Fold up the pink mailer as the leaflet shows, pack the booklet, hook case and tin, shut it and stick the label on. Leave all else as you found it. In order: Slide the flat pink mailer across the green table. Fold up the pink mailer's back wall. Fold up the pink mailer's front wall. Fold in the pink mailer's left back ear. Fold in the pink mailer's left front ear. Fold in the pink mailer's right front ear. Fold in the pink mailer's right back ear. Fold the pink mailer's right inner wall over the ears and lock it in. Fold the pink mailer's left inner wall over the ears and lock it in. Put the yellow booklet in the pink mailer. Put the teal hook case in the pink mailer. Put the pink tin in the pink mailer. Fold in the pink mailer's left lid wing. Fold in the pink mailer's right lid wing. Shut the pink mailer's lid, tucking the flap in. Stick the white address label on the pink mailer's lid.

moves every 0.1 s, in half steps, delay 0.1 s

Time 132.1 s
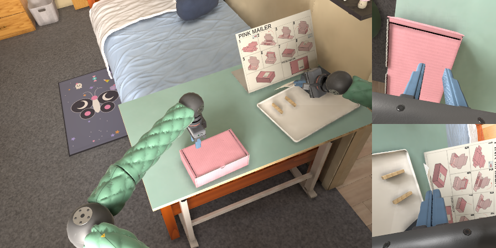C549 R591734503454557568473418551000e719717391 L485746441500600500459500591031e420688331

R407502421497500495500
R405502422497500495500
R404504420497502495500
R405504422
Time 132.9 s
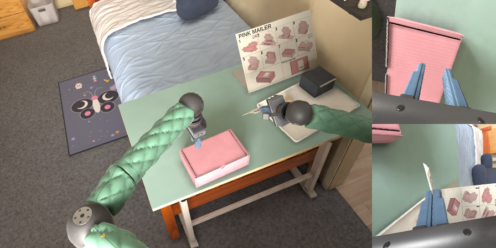C549 R551736470458559569471419552000e695731401 L484746441500600500459500591031e420687331

R405512422508508504500
R407512421508506504500
R407510421509506503500
R407512421511506502500
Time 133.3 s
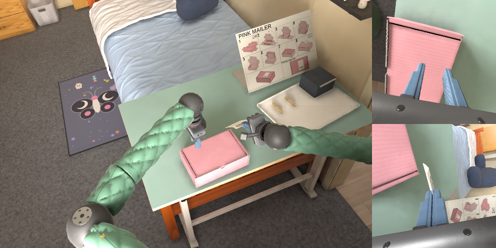C549 R530739453461554575476416548000e676742402 L484746441500600500459500591031e420687331

R417510429509506503500
R426512435507506503500e410528499
R443510449506504501500
R459506465504504502500
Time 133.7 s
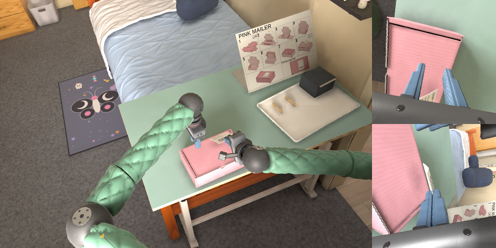C549 R513741439463548579480412544000e655751402 L484746440500600500459500591031e420688331

R480502482
hold
hold
hold
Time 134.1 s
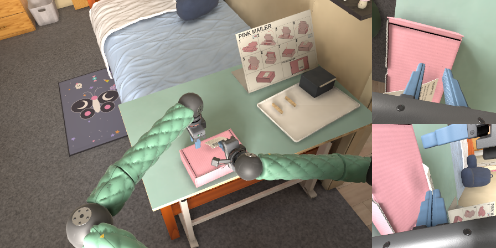C549 R509742435464547580481412543000e648753401 L484746440500600500459500591031e420688331

hold
hold
R506502498
hold
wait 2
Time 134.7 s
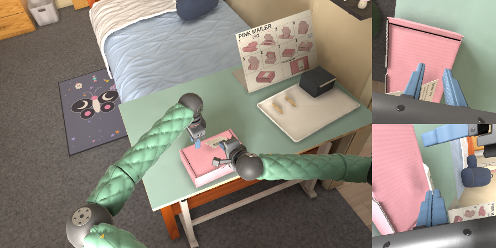C549 R509742435464547580481412543000e649753401 L484746440500600500459500591031e420688331

R501516504
R498532508502500499500
R502536499503498501500
R507530485506498501500 L504502499
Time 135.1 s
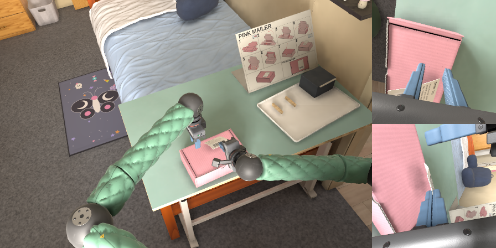C549 R509744436464547580481412543000e650754400 L484746440500600500459500591031e420688331

R511530480507500503500 L522510504501500502500
R509534482508500504500 L543522509
R509540484508500504500 L557530516501500502500e537514540
R508540487508500504500 L561532519e539510543
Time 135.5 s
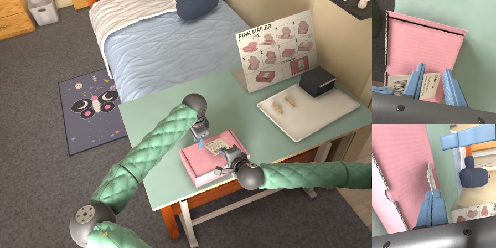C549 R510751434463544582482410540000e653758397 L487748441500600501459499591031e422689334

R506536488507500503500 L563532517503500501500
R504526492e504506492 L556532515504500502500
R502512496503500501500 L538530510
L522534504
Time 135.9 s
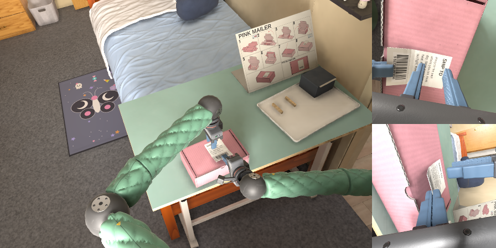C549 R512759432462538584484408535000e656761394 L501756446499600502459498591031e429691341

L510538500
R501498497500500500511 L504532499
R501496497 L501520497
R501492497
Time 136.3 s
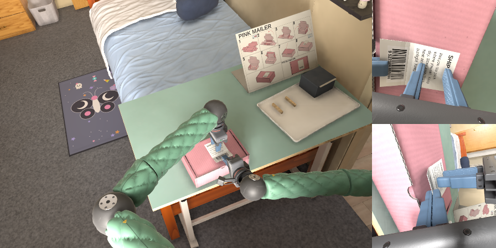C549 R512760431462538584484407534000e656761393 L504762447498600502459497591031e432695343

L501510497
R503498493
R510494479
R522488461
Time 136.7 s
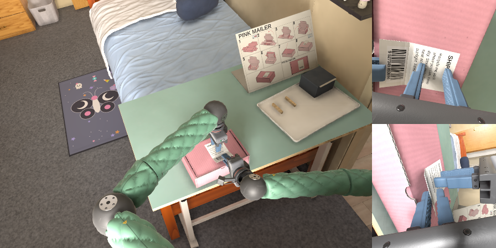C549 R512759431462538584484407534011e656761394 L504763447499600503459497591031e432695343

R538478452
R553470457
R565462475e552480505
R569460491e559472508 L501508497
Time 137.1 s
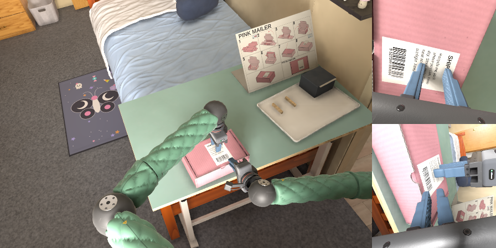C549 R519754422462538584484407534011e662762392 L504763447499600503459497591031e432695343

R559466501e551474506 L503494493
R544476501e539480504 L507482485
R524486500 L515482465
L523492448
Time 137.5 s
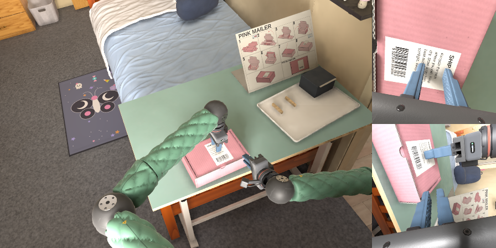C549 R531748421462538584484407534011e673757393 L504762446498600503459497591031e431695342

L517508457
L506518481
L503522493
L501516497
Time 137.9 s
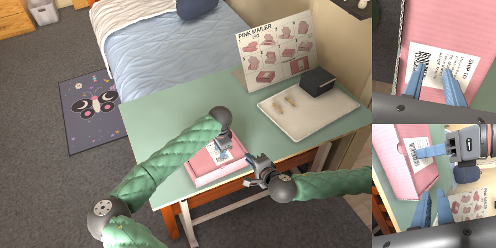C549 R533746422462538584484407534011e674756393 L508762438498600503459497591031e429696340

R501500497 L501510497
hold
hold
hold
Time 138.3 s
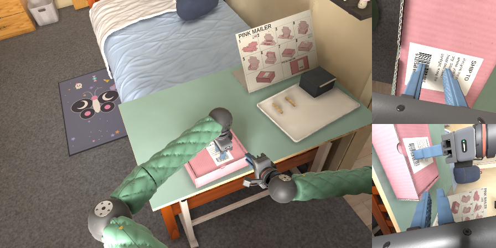C549 R533746422462538584484407534011e674756393 L508763438499600503459497591031e429697340

hold
R509496503497500499540 L501482497e502484506
R520492508496500498540 L497454495500500500540
R531486510493500497540 L481430484500500500540
R537482511493500497540 L462428466500500500540
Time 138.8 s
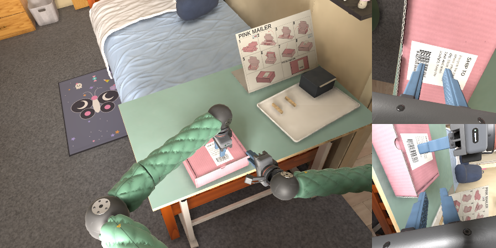C549 R534746423462539584483408536021e676755393 L508759438499600503459497591031e428694340

R541478513492500496540 L442442450500500500540
R544480518489500495540 L428464441500500500540e449480440
R545480520489500495531 L423474437500500500531e446478433
R548480520489500495500 L424474438
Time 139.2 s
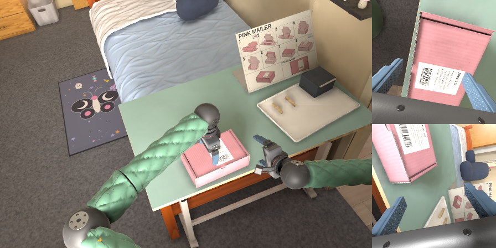C549 R544741427463547580481412543107e684750394 L494746427498600503459496591109e418688329

R548480520489500495500 L425476437
R549476522489500495500 L423474437
R547478519489500495500 L423474437
R546480517489502495500 L425476437497500499500e464480430
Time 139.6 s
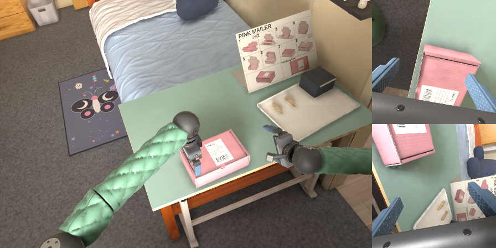C549 R555736432465554576477416549110e693742395 L478740414498600504459496591110e407685311

R539484514489500495500 L430476441
R533486513492500496500e524468503 L438478448
R527488511 L449484457
R520492508496500498500 L465490471
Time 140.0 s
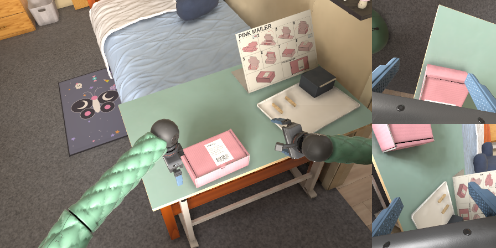C549 R562732435467560573475420555110e701735395 L463735402499600503459497591110e399681294

R512498504 L481496484
hold
hold
hold
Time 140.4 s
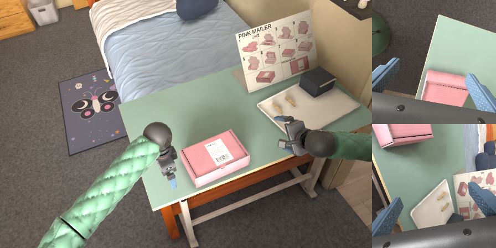C549 R564731436467562572474421556110e703733395 L459734399499600502459497591110e397680289

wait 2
L503500498
hold
L503500498
hold
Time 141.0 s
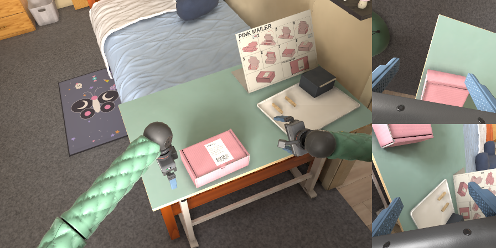C549 R564731436467562572474421556110e703733395 L460734399499600502459497591110e397680289

hold
L502500499
hold
hold
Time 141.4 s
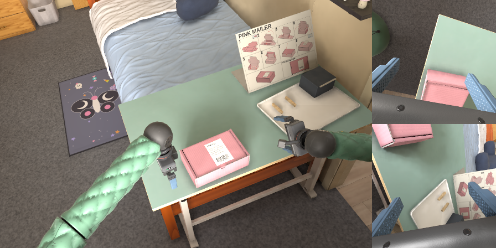C549 R564731436467562572474421556110e703733395 L460734399499600502459497591110e397680289

hold
hold
hold
hold
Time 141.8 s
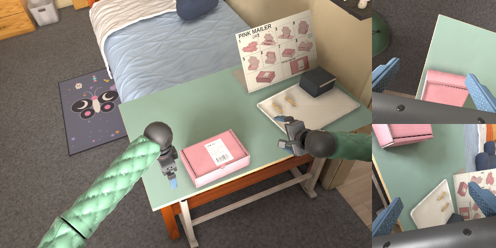C549 R564731436467562572474421556110e703733395 L460734399499600502459497591110e397680289

done
